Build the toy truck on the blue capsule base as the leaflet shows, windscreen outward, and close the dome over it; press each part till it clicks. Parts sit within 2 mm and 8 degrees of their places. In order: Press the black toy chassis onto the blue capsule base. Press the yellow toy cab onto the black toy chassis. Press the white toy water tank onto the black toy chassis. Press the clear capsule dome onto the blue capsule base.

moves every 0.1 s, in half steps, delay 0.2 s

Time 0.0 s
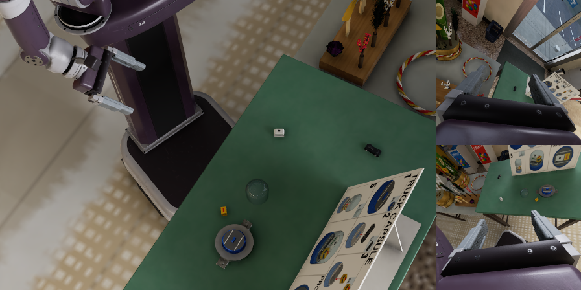C562 R424827461575565494476518405094e382720473 L568811531564556448467460415094e501717561

hold
L498502496500500503500
L496506492502502507500
L490516480507504518500
L482526467510508530500
L477536453516510539500
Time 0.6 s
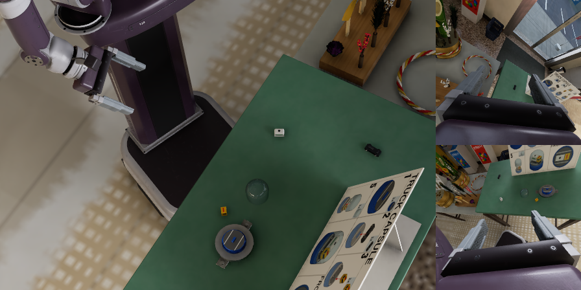C562 R424827461575565494476518405094e382721472 L568813530562560449468460414094e502717560

L473546445523510542500
L474552438535508533500
L474556431544508518500
L480550433542506501500
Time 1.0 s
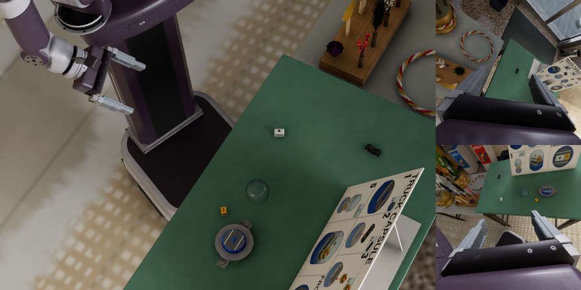C562 R424827461575565494476518405094e382721473 L563821520539581456473464411094e506715554

R497498500 L483540443533502492500
R496498502 L482534454527500487500
L484530458519500481500
L488528456509502474500
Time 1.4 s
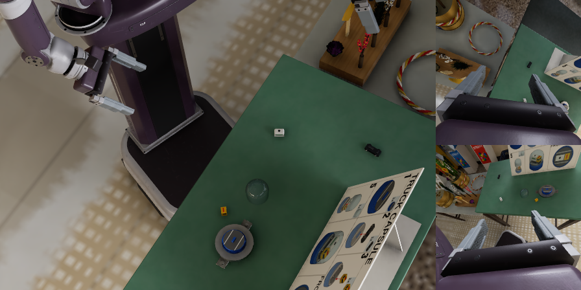C562 R424827461575566494476518405094e383720473 L559832506537591480471491405094e507721538

L490528453503502470500
Re498500499 L490528453495502466500e455572494
L493524452489502464500
L497520458484502468500
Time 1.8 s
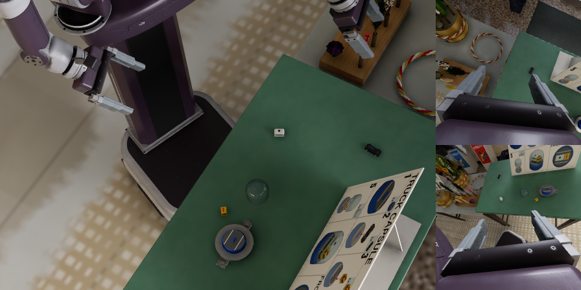C562 R424827461575566494476518405094e382720473 L557839495554583486470504405094e495736535

L496514472487502478500e484540498
L495506486490502487500e499514492
hold
L499502502
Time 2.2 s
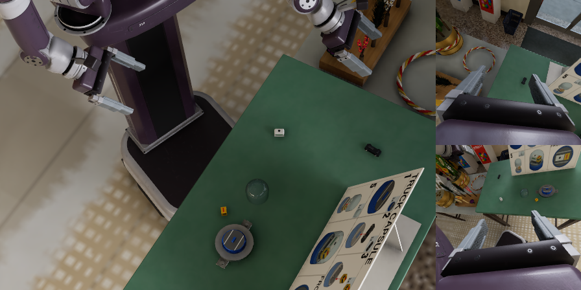C562 R424827461575566494476518405094e382720472 L556842487570569479469502405094e490749533

hold
hold
hold
hold
L500498503
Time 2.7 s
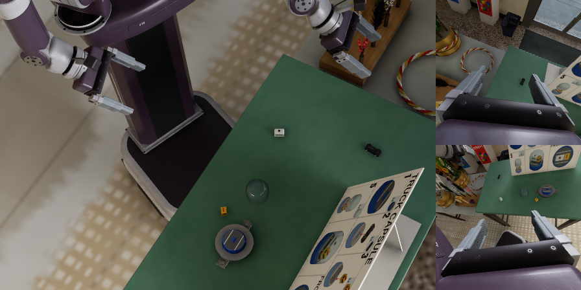C562 R424827461575565494476518405094e382720472 L556843486570567477469500405094e490749533

hold
L500498503
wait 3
R499504502e500506503 L499504502
R499514502e501516506 L499514502e500514500
R502524501e502526504 L499526502e500526500
R502536501e502538501 L500536503e500538500
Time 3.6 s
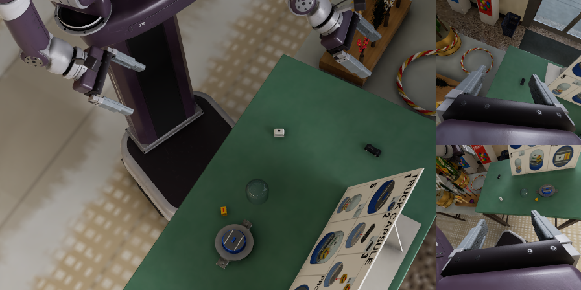C562 R424828461575565494476518405094e382721472 L556843487570567477469500405094e490749533

R499546502e498548499 L500546503e500546500
R499554502e496554492 L499554502e501554498
R499552502e498552493 L500552500e501552498
R499548502e500550497 L500548500e501548498
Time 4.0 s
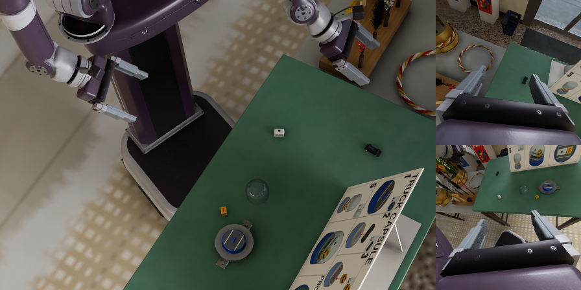C562 R424837461575565494476518405094e382729472 L556853487570567477469500405094e490757533

R499546502e500548500 L499546502e500548500
R500544503e502546501 L500544503e500546500
R502542501e502544501 L500542503e500544500
R502540501e502542501 L499542502e500542500
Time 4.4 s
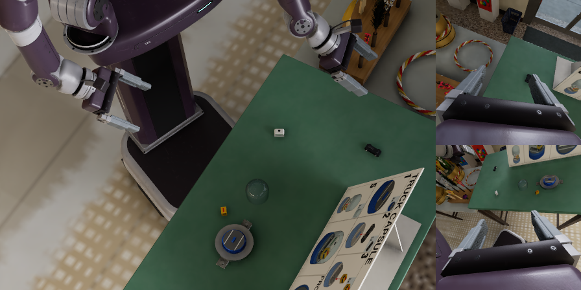C562 R424848461575565494476518405094e382740471 L556864487570567477469500405094e490768532

R499542502e500544500 L499542502e500544500
R499544502e500544500 L499542502e500544500
R499542502e500542503 L499542502e500542500
R499540502e500540503 L499540502e500542500
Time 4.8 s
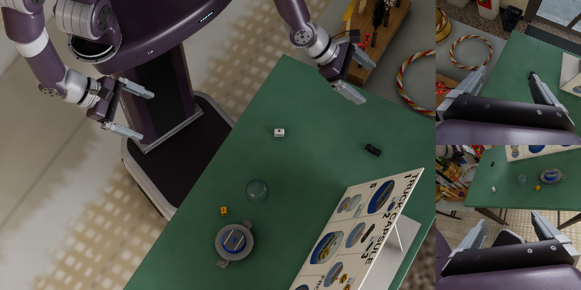C562 R424857461575565494476518405094e382750471 L556873487570567477469500405094e490778532

R499540502e500542500 L500540503e500542500
R500536500e500538503 L502536501e499540502
R502528501e504530511 L500528500e498532503
R500514503e504518511 L499514502e499518502
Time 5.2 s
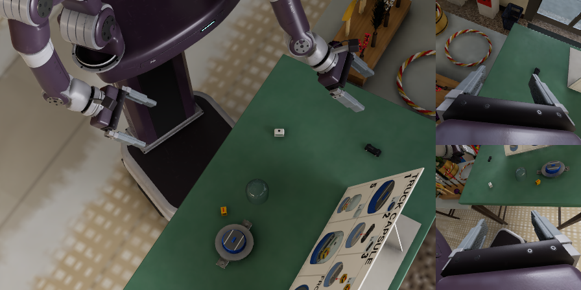C562 R424867461575565494476518405094e382759471 L556882487570567477469500405094e490787533

hold
R499500502
hold
hold
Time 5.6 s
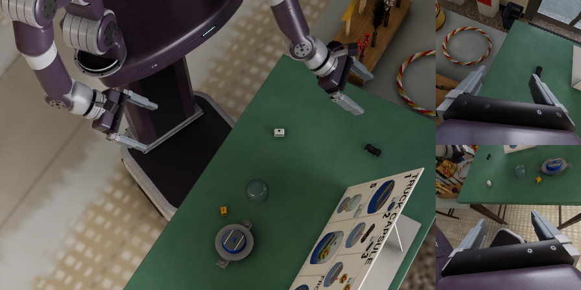C562 R424869461575565494476518405094e383763473 L556885487570567477469500405094e490791533

L500500500
L500502497500502500460
L503504490500504500460
L503510475498508499460e510512487
L505516459498516499489e515516476
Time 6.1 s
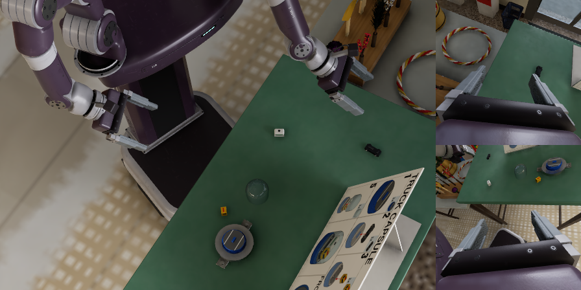C562 R424869461575565494476518405094e382763473 L556885486570567477468500405085e490792533

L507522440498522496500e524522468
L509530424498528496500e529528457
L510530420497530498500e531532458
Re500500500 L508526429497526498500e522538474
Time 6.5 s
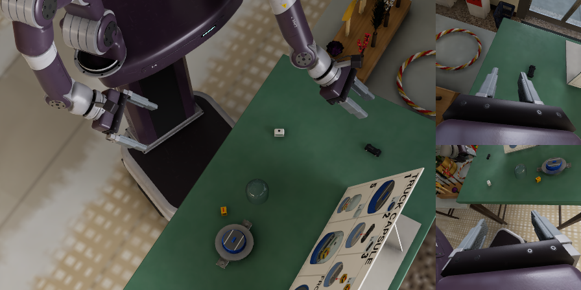C562 R424869461575565494476518405094e383763473 L557889478568566469459500409044e493795528

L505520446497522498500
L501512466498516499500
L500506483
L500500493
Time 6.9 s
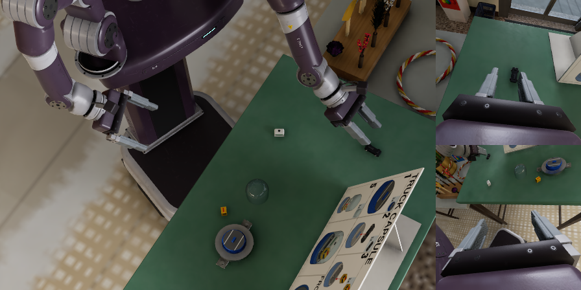C562 R424870461575566494476518405094e383763473 L559895462563564456443500418044e498802521

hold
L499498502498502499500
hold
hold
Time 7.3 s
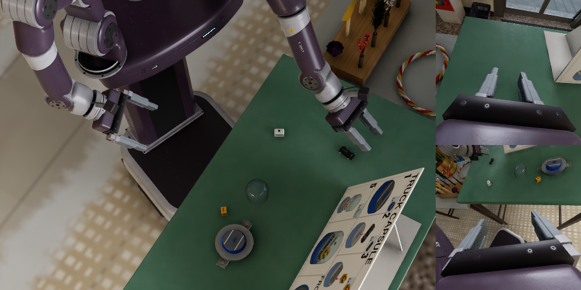C562 R424870461575566494476518405094e383763473 L559896459561564454440500420044e499804520

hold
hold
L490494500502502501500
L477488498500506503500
